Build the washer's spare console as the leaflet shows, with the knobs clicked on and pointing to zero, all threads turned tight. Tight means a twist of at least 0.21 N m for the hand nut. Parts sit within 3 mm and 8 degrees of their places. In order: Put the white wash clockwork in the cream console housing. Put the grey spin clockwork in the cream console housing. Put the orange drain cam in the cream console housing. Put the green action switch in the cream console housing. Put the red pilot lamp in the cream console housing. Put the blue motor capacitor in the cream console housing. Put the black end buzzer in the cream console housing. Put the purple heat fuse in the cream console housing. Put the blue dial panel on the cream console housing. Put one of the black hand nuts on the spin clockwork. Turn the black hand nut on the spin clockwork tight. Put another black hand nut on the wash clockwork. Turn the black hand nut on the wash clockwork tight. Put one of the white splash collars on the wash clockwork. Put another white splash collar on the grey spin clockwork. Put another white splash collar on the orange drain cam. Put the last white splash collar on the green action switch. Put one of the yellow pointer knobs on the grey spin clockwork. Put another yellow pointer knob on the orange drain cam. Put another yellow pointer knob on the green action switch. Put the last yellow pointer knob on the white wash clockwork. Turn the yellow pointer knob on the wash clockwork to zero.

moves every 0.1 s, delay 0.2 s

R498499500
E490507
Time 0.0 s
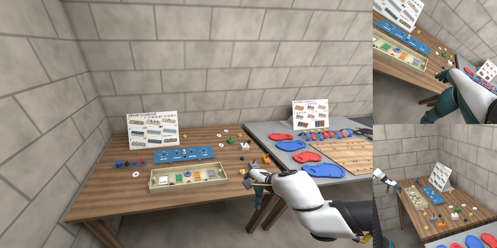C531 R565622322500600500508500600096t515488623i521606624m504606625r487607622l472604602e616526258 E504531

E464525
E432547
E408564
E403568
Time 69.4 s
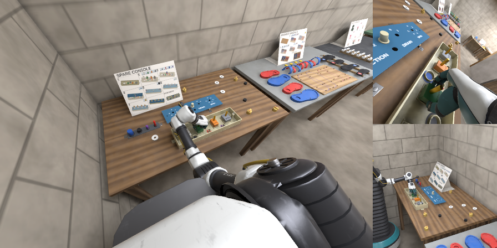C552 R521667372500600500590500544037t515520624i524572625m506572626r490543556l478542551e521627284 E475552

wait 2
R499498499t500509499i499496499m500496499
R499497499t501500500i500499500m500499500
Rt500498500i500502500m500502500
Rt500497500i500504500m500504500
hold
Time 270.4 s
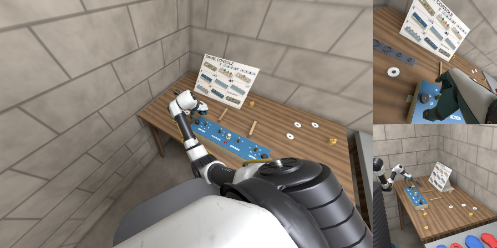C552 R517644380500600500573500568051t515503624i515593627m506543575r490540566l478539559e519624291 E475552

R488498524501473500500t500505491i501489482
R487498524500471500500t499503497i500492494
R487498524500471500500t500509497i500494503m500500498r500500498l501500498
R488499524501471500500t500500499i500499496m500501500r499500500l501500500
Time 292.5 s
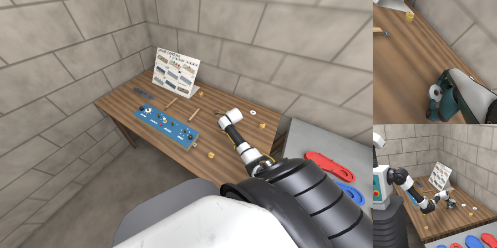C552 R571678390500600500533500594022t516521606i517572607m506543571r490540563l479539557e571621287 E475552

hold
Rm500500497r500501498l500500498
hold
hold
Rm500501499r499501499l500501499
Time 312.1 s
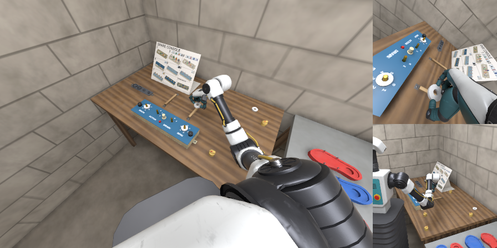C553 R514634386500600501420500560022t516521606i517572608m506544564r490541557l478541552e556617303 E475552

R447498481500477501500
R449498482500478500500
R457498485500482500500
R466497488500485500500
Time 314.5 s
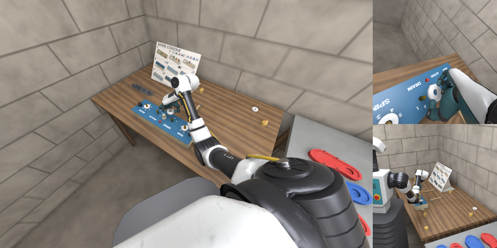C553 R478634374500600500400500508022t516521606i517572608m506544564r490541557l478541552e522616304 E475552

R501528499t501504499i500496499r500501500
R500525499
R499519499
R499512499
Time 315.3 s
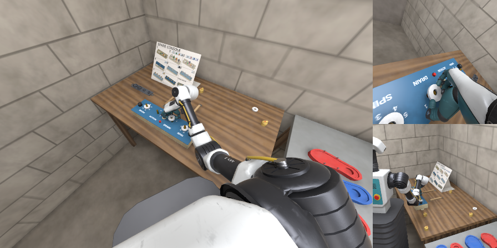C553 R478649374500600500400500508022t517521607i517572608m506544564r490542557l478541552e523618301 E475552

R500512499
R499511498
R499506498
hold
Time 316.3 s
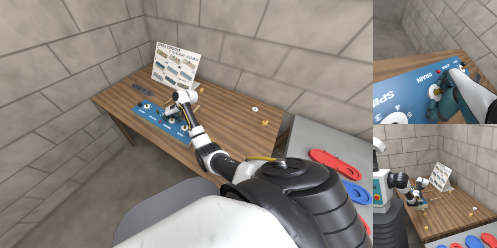C553 R478656374500600500400500508023t517521607i517572608m506545564r490542557l478541552e523619300 E475552

Rt498496500i499504499
hold
Rt500498500i500502500m500500501r500499501l500500501
Ri500501500m500499505r500500503l500500503
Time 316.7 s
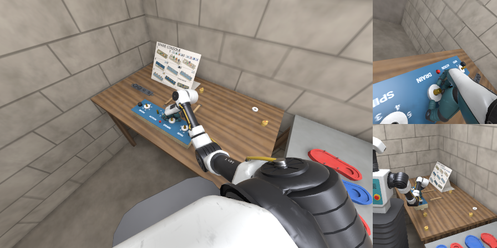C553 R478655374500600500400500508026t517518607i516575608m506544564r490542557l478541552e524619300 E475552

Rm500499507r500500504l500500503
Rm500498505r500499503l501498505
Rm500499504r500500502l501498503
R499489498m500501504r500500502l501499502
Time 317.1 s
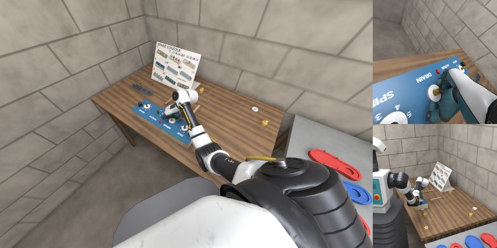C553 R478655374500600500400500508028t516517607i516577607m506543568r490542560l478541555e524619300 E475552

R499474499t500499500i500501500r500500502l500500501
R502458500500501500500l500500501
R508450501500503500500t499499500r500500502l500500501
R522457505500510500500r500500502
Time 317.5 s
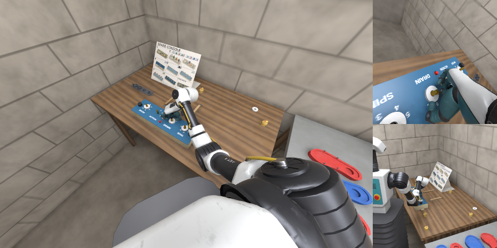C553 R478652374500600500400500508028t517516607i516577607m506543573r490542563l479539558e523619301 E475552

R540475509500518500500l500500501
R552490511499523500500r500499501
R555496513500524500500
R555498513500525500500
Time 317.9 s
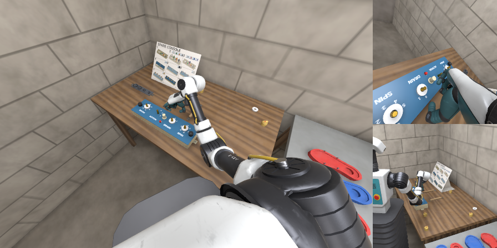C553 R488635376500600500403500522030t516516607i516578607m506544574r490541565l478539559e531618304 E475552

R555499513500525500500
R555498513500525500500
R555498513500525500500
R555498513500526500500
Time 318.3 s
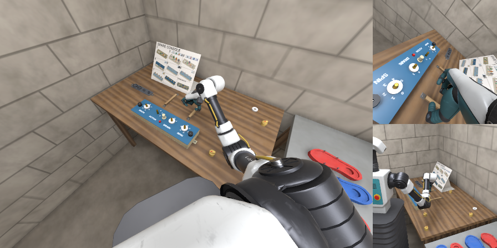C553 R510634382500600500417500556030t516516607i516578607m506544574r490540566l478539560e554618302 E475552

R556499514501526499500
R555499514501525499500
R555499513500525500500
R556498513500525500500
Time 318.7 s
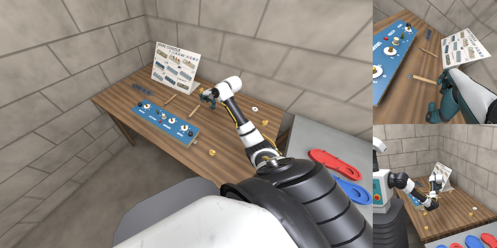C553 R534634388500600500443500582030t516516607i516578607m506544574r490540566l478539560e574612299 E475552

R555498513500525499500
R555498514500526499500
R555499514500526500500
R556499514501525500500
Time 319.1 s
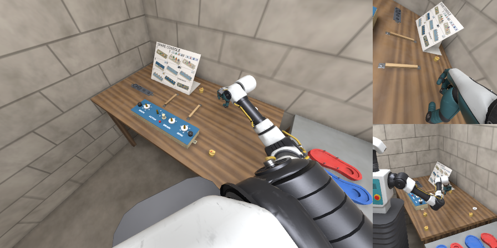C553 R557634395500600500476500597030t516516607i516578607m506544574r490540566l478539560e588603296 E475552

R555498513501525499500
R555498513500525499500
R555498514500526499500
R555498514500525499500
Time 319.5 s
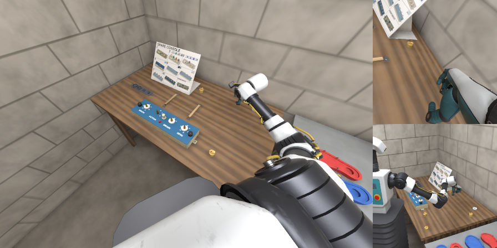C553 R581634401499600500512500599030t516516607i516578607m506544574r490540566l478539560e593597297 E475552

R555499513500525499500
R550499512500524499500
R544499511500521499500
R538498509500518499500
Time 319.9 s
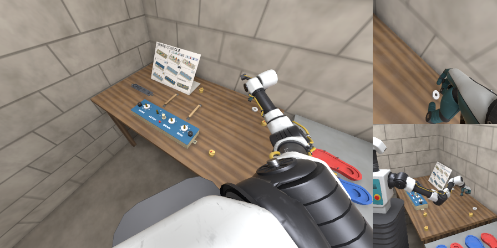C553 R605634407499600500547500588030t516516607i516578607m506544574r490540566l478539560e588595304 E475552

R529498506500514499500
R521498505500511499500
R517498504500509499500
R510498502500506499500
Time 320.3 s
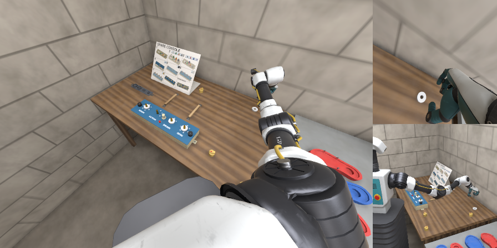C553 R622634411499600500570501572030t516516607i516578607m506544574r490540566l478539560e578590316 E475552

hold
hold
hold
hold
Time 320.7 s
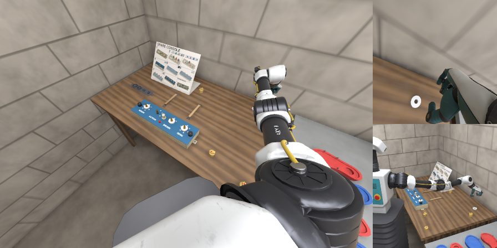C553 R628634413499600500576501565030t516516607i516578607m506544574r490540566l478539560e572580325 E475552

hold
hold
hold
Re503505498
Re505511497
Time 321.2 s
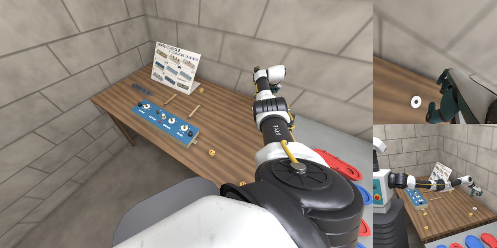C553 R628634413500600500576500565030t516516607i516578607m506544574r490540566l478539560e572581325 E475552

R499497496e506514497
Re506514498
Re507516498
R499496497e507517499
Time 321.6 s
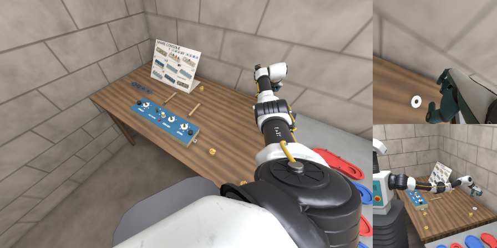C553 R628631413500600500576500565030t516516607i516578607m506544574r490540566l478539560e574581323 E475552

Re506517500
Re506517501
Re506517501
Re505516502
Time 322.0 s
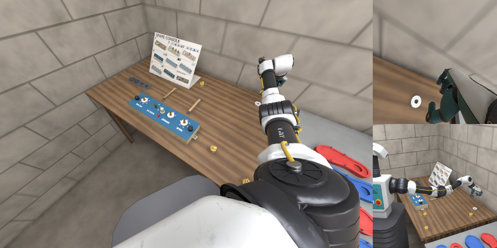C554 R629622411500600500576500565030t516516607i516578607m506544574r490540566l478539560e578581320 E475552

Re504515502
Re503514503
R499498498e503512503
Re501509503
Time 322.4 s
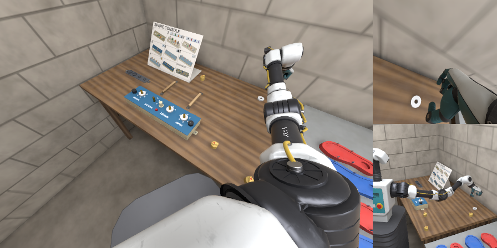C555 R630613408500600500576500565030t516516607i516578607m506544574r490540566l478539560e581580318 E475552

R499498497e501507503
Re501506502
R499499497
hold
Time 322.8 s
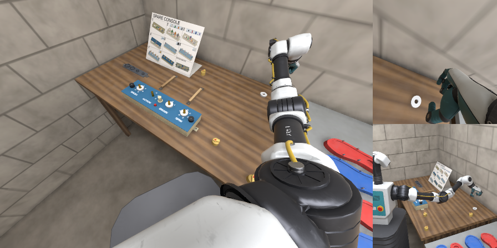C556 R631606406500600500576500565030t516516607i516578607m506544574r490540566l478539560e584578316 E475552

R499498498
hold
hold
R499508497
R499518497
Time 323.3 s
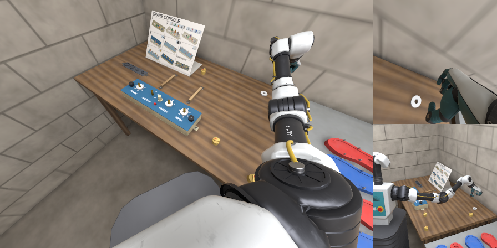C556 R631605406500600500576500565030t516516607i516578607m506544574r490540566l478539560e584578316 E475552

R500525497
R500526497
R499524496
R499520496
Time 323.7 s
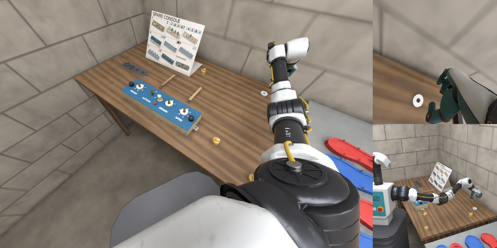C556 R631611405500600500576500565030t516516607i516578607m506544574r490540566l478539560e585581315 E475552

R499510497
hold
hold
hold
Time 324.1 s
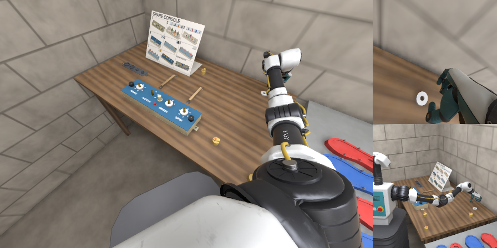C556 R631620405500600500576500565030t516516607i516578607m506544574r490540566l478539560e585584313 E475552

hold
hold
hold
R499497497
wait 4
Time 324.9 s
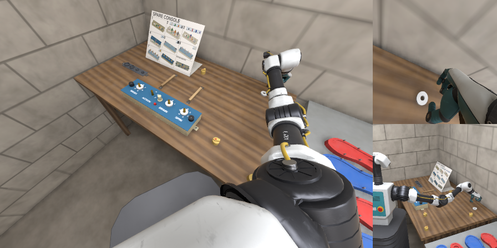C556 R631620405500600500576500565030t516516607i516578607m506544574r490540566l478539560e585584312 E475552

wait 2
R498512497
R498526497501500499500
R498535497
R499534498
R498529498
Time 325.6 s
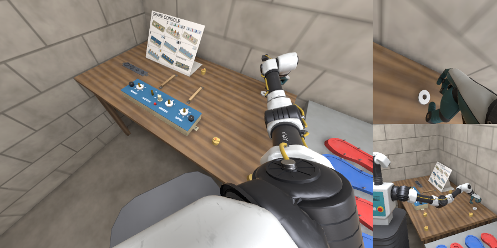C556 R631626405500600500576500565030t516516607i516578607m506544574r490540566l478539560e584586312 E475552

R498521498
R499510497
hold
hold
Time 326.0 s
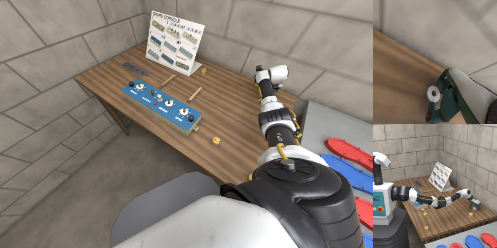C556 R631639405500600500576500565030t516516607i516578607m506544574r490540566l478539560e581589312 E475552

R499497498
hold
hold
R499498497
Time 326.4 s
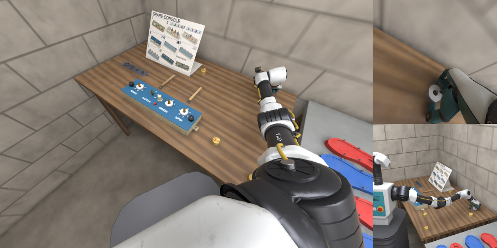C556 R631640405501600500576499565030t516516607i516578607m506544574r490540566l478539560e580589313 E475552

hold
R499499497
R499499498
Rt501505499i501495500
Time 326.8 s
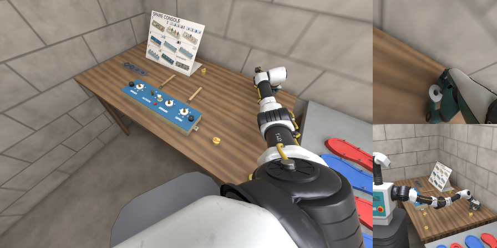C556 R631640404501600500576499565030t516516607i516578607m506544574r490540566l478539560e580589312 E475552

Ri500495500
Ri500495500
R499498497t500501500i500498500
Rm500500499
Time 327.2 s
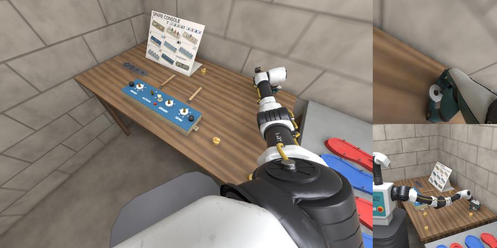C556 R631640405501600500576499565026t516518607i517575607m506544574r490540566l478539560e580589313 E475552

R499499497t500503500i501497499m500500497r500500497l501500497
hold
Ri500496499m500500497r500500497
Rt500503499m500500497r500500497l500500498
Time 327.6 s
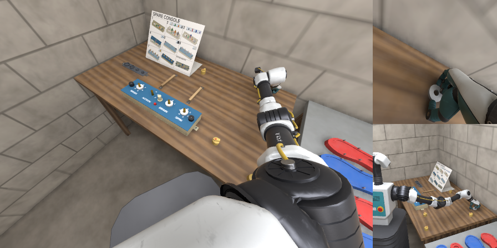C556 R631640405501600501576499565024t516519606i517573607m506544573r490540565l479539559e580589313 E475552

Rm500500497l500500498
Rm500500497r500500497l500501498
Rt500504499i500496499m500500497l500501498
R499499497
Rm500500497r499501498l500501498
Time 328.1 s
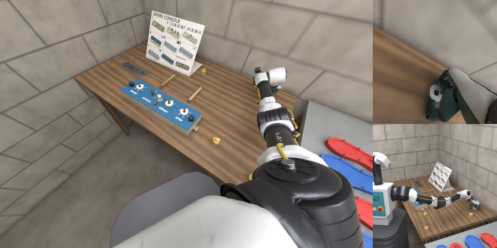C556 R631640405501600500576499565023t516520606i517573607m506544568r491540560l479540554e580589313 E475552

hold
hold
R499491498r500502499
R499484498
R500477498
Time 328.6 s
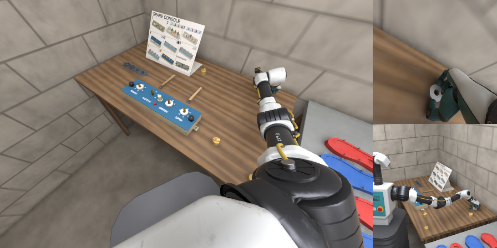C556 R631640405501600501576499565023t516521606i517573607m506544564r490541558l478541552e580589313 E475552

R500473497t500502500
R499463497t500501500i500497500m500500501r500499501l500500501
R499455497m500500502r500499502
R499448498m500500503r500499502l501499502
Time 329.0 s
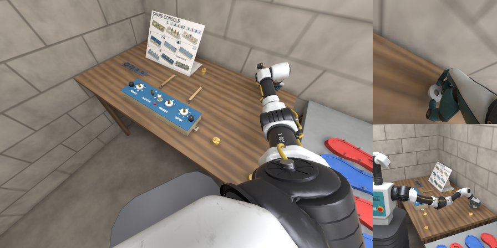C556 R631633405501600501576499565023t516521606i517573607m506544564r490543557l478541552e583588311 E475552

R499448498
R499455498
R500465497
R500480498
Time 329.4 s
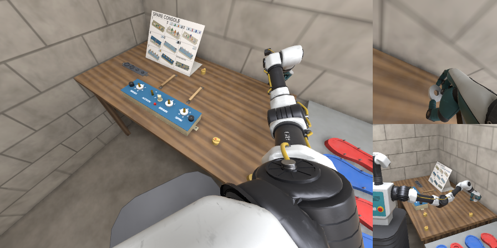C556 R631614405501600501576499565023t516520607i516573608m506544567r490541559l479540554e586583312 E475552

hold
R499498498
hold
hold
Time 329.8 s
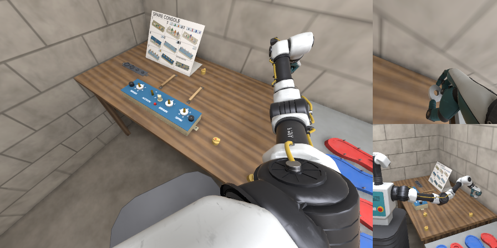C556 R631605405501600500576499565023t516520607i516573608m506544567r490541560l479540554e586579314 E475552

B500502499
B502507494
B504515488
B505524481
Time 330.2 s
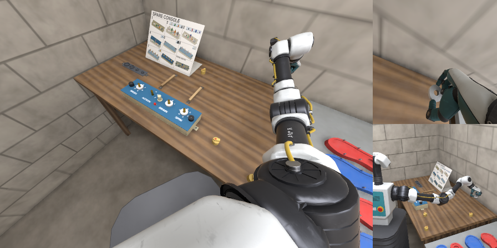C556 R631605404500600500576499565023t516520607i516573608m506544567r490541560l479540554e586579314 E475552

B507532475
B509539469
B511545464
B513551460
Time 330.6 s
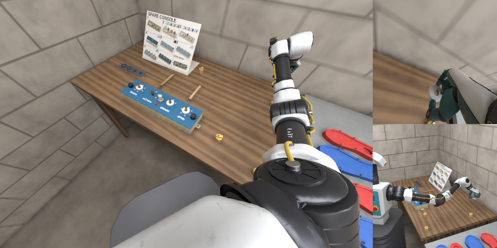C556 R630605404501600500576499565023t516520607i516573608m506544567r490541560l479540554e587579315 E475552

B515557455
B516561452
R498498498 B517564449
B518567447
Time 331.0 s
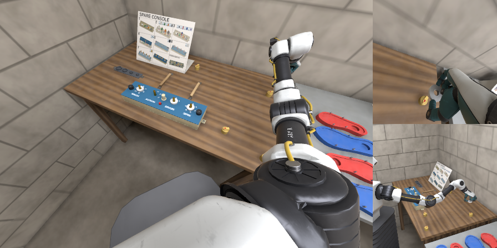C556 R630605404501600500576499565023t516520607i516573608m506544567r490541560l479540554e587579316 E475552

B517567447
B518568446
B518568445
B517565448
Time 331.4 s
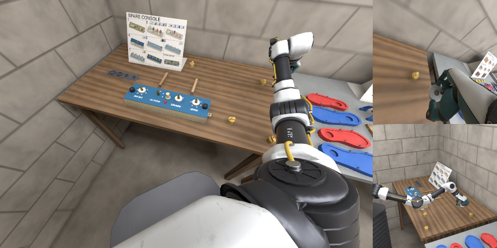C556 R631605405500600500576499565023t516520607i516573608m506544567r490541560l479540554e588579317 E475552

B517563450
B516559452
B514556455
B512551460
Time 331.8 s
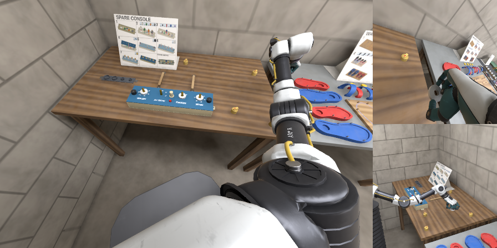C556 R631605405501600501576499565023t516520607i516573608m506544567r490541560l479540554e587579315 E475552

B511545465
B510538469
B507530475
B505522482
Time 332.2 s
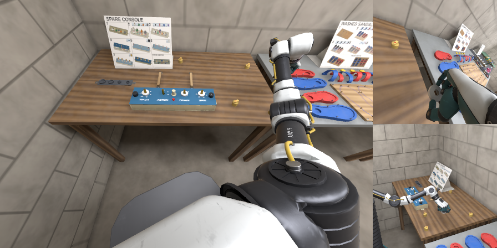C556 R631605405501600501576499565023t516520607i516573608m506544567r490541560l479540554e587579315 E475552

B503515489
B502507495
hold
hold
